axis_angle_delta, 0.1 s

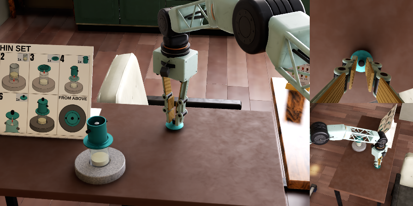R 973 541 42, 0 0 -100, 49 87 0, 22. Camera -427 448 938, 85 10 -52, 11 -99 -1

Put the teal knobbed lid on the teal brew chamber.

position: 0.0 0.0 0.0; gripper: 1.3
